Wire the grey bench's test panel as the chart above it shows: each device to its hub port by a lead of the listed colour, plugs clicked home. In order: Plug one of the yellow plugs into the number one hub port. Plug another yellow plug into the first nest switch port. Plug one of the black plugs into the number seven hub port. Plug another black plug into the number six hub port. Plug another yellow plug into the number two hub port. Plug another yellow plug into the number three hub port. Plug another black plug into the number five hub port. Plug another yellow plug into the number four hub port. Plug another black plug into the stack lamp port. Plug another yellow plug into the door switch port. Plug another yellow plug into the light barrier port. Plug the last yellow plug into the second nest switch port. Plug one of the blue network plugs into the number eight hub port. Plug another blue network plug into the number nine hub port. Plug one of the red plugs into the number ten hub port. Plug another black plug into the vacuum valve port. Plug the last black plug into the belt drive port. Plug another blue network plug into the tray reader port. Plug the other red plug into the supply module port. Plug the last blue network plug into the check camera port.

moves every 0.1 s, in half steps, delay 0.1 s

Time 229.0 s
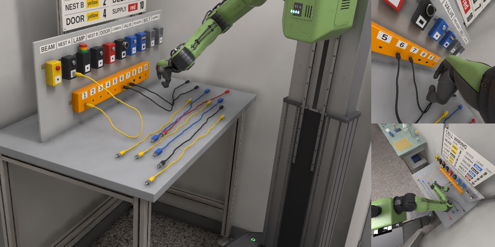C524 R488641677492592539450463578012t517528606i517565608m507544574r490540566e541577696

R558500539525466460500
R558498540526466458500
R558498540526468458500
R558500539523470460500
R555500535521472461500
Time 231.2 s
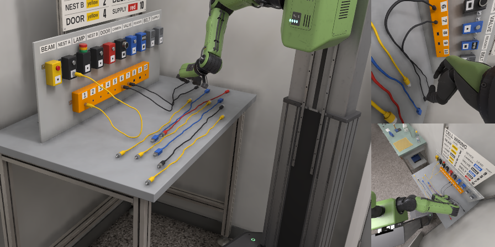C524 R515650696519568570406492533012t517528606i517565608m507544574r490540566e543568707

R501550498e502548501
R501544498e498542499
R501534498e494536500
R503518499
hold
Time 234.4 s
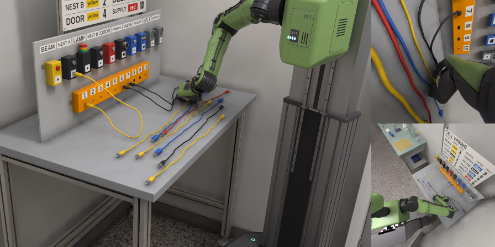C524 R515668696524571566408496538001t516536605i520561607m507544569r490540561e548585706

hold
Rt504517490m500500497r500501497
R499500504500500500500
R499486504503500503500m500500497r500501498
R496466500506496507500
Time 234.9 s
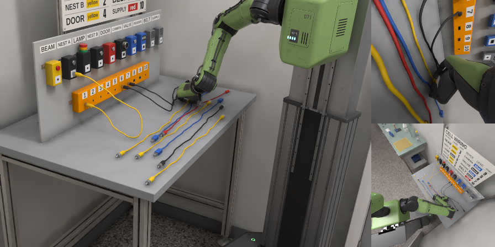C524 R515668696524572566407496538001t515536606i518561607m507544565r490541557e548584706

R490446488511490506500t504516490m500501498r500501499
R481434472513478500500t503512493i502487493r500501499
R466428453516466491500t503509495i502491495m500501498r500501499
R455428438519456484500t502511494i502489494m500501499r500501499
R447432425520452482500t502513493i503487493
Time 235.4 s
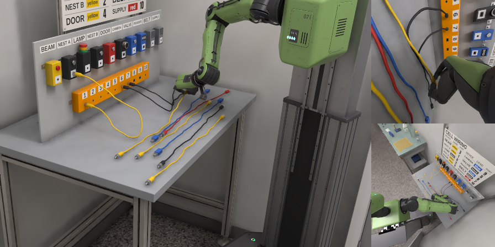C524 R509653690511564576402494519002t517536606i518560608m507545562r490542556e534574704

R442434415517450483500t501509495i501491495
R439438405514452484500t501508496i501492496
R440444397507454486500t501509495i500491495
R442454391498456489500t501511494i502489494
R445466388491456490500t502513493i503488493m500499501
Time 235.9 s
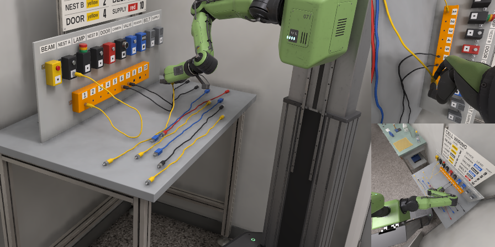C524 R491636663483556581404509473003t517535606i518560608m507546562r490543555e523573697

R452478382482456491500t502515491i503486492
R464490378478454490500t502517490i503484491
R478502375474452490500t503518489i501483489
R493510374473448492500
R508518375473446492500
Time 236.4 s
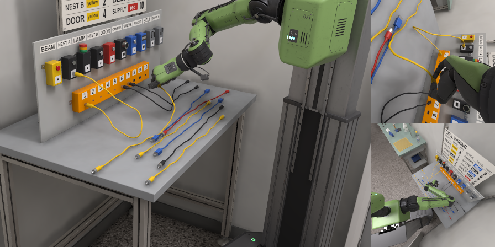C524 R482634635462570560421509439002t516536606i518560608m507545563r490543555e529591693

R518524381472448496500
R524530389471450498500
R507534411473456503500
R470538448480468508500
R428538493488484508500
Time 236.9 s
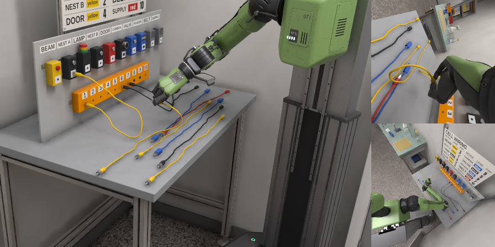C524 R483641607444579524453494412002t517536606i518560608m507545563r490543555e540606688

R398530528495496509500
R381522550499504508500
R379518556499506508500
R382516554497506508500
R387514552495504509500
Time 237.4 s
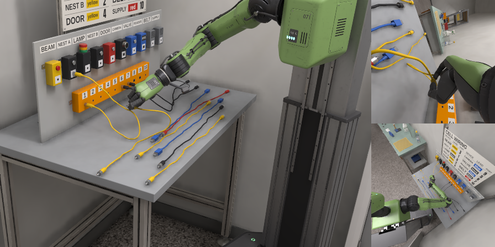C524 R456647616438575521456488411002t517536606i518560608m507545563r490543555e528593691

R400512546493504508500
R418510538491504507500
R436506528491502507500
R454504519493502506500
R472500511i504483489
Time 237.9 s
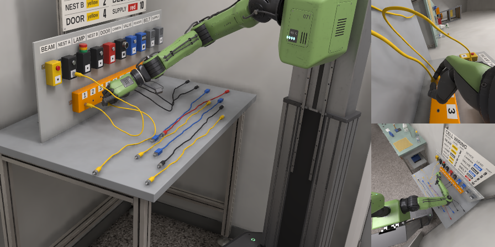C524 R434649627434573518455480413002t517536606i518560608m507545563r490543555e525593689

R488500504t502513492i503487492m500501499
Rt501509495i502491495r500501500
hold
hold
hold
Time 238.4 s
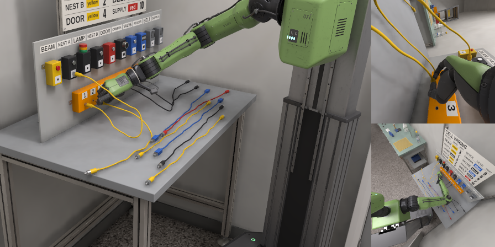C524 R432649628433572518454478414002t517536606i519560608m507546562r490544555e525594688

hold
hold
hold
hold
hold
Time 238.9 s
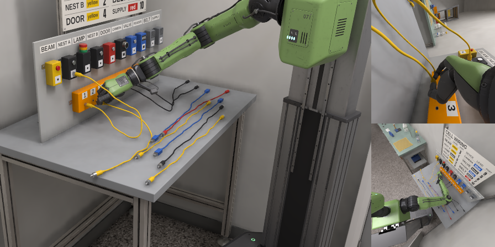C524 R432649628433572518454478414002t517535606i519560608m507546562r490544555e525594688

hold
R498500499498498499500
R498500499497496501500
R496500500497496501500
R495500502497496501500
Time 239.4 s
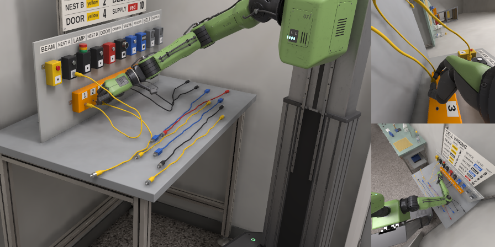C524 R431649628432572515456477413002t517535606i519560608m507546562r490544555e525594688

R492498504
R492500504
R493500502499500502500
R493500502497500501500
R492498504
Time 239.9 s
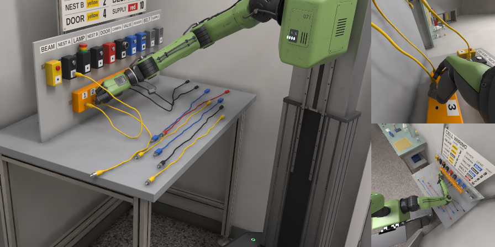C524 R430649629431571513457475413002t518535606i519560608m507546562r490544555e525594688

R492500504t501510495i501490495m500499501r500499501
R492500504t502512494i502489494
Rt501514492i502487493
R495500502500500500500t501516491i503485492
Rt501518490i503484491
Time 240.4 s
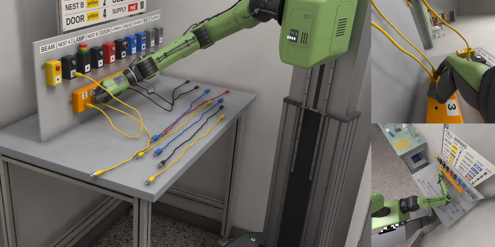C524 R429649628431571513457474413002t519535606i518560608m507545563r490543556e524594687

Rt501520488i504482489
hold
R499500502t501519488
R502502501
R506502500503500499500
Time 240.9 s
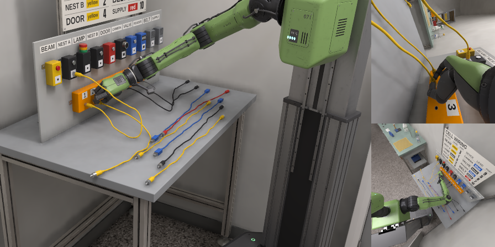C524 R429649629431571513457475413002t519535607i518560608m507545563r490543556e524594687

R511500498i504483489
R513498494503500499500t501515491i503486492r500500499
R513498494t500512493i502489494m500501499
R510500495501500498500t500509495i502491496
hold
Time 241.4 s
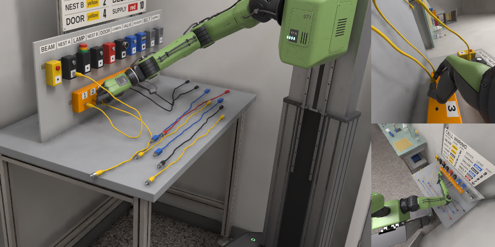C524 R432649628432572514457477413002t518535607i518560608m507546562r490543555e525593688

hold
hold
hold
R500500500498498499500
R496500500
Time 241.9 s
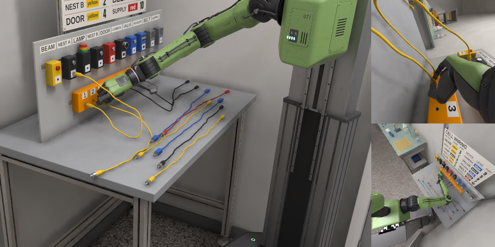C524 R432649628432572514457476413002t518535607i519560608m507546562r490543555e525593688

R493498502497498501500
R493498502
R492500504497500501500
R492500504
R492500504497500501500
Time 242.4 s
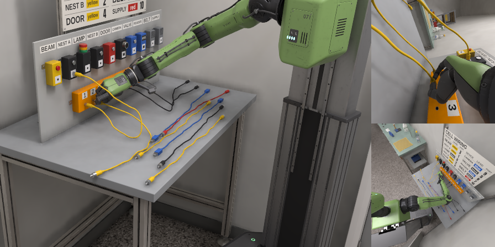C524 R430649628432572512458474413002t518535607i519560608m507546562r490543555e524593688

R492500504
R492500504t501510494i501490494m500499501
Rt501512493i501489493
R495500502500500500500t501514492i502487493
Rt501516491i503486492
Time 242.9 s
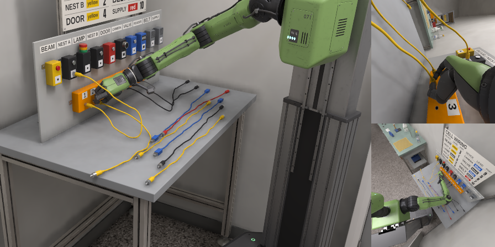C524 R429649628431572511459473413002t519535606i518559608m507545563r490543555e524594688

Rt501518489i503484490
Rt501520488i504483489
R502500501
R505500498501500498500
R510500497503500499500
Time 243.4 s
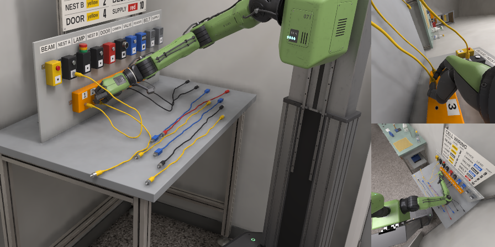C524 R429649628431572511458473413002t518535607i518559608m507545563r490543555e524593688

R512500496503500499500t501516490i503486492
R513498494503500499500t500512494i502490495m500501499r500501500
R510500495t500510495i502492496
R508500496501500498500
hold
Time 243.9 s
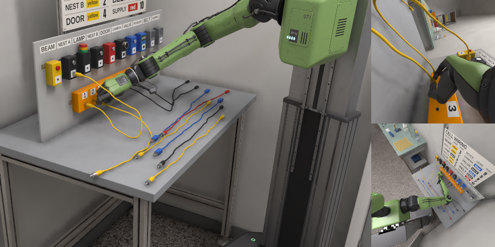C524 R432649627432573512458475413002t517535607i519560608m507546562r490544555e525593689

hold
hold
R495500502498502499500
R492502505494504498500
R491502507
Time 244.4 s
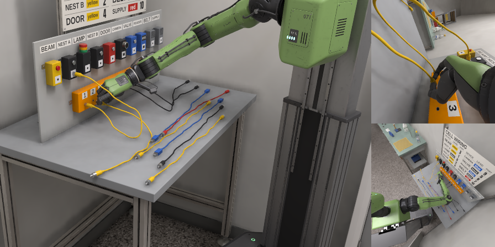C524 R431650628433573512456474414002t517535607i519560608m507546562r490544555e525593688

R492500505
R492500504499500502500
R493500502497500501500
R492500504
R490500503t502510494i501491495m500499501r500499501
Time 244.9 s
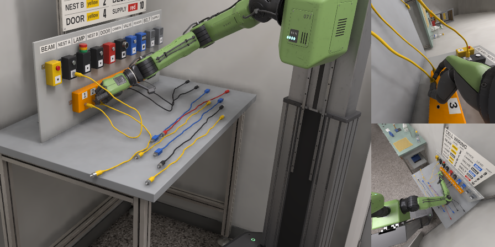C524 R429650629433573510456472414002t518535606i519560608m507546562r490544555e524593688

R492500504499500502500t502512493i501489494
Rt502514492i502487493
Rt501516490i502485491
Rt501518489i502484490
Rt501520488i500483489
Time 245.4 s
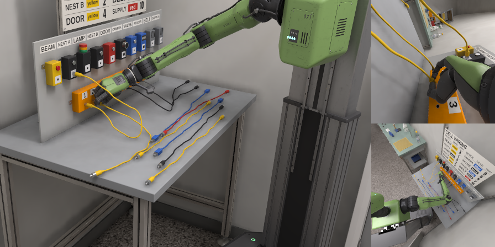C524 R429650629432573510457472415001t519536606i522559608m507545563r490543556e524594688

hold
R499500502
R503500503501500498500
R506500502
R509500499503500499500
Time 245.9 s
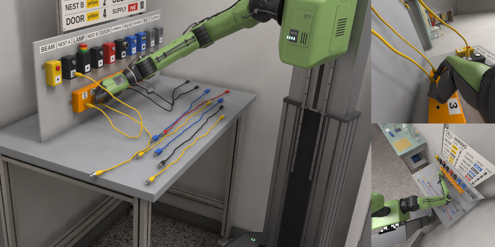C524 R429650629433573510457472414002t517535607i518559608m507545563r490543556e524593688

R510500495
R512500496503500499500
R510500495t502517490i503486491r500500499
Rt501512493i502490494m500501499r500501499
Rt501510494i501492495
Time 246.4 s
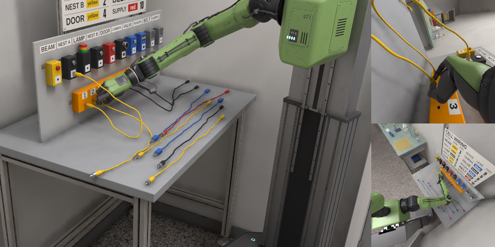C524 R431650628433574511456474414002t517536607i518560609m507545562r490543555e525593689

Ri501492495
hold
hold
hold
hold
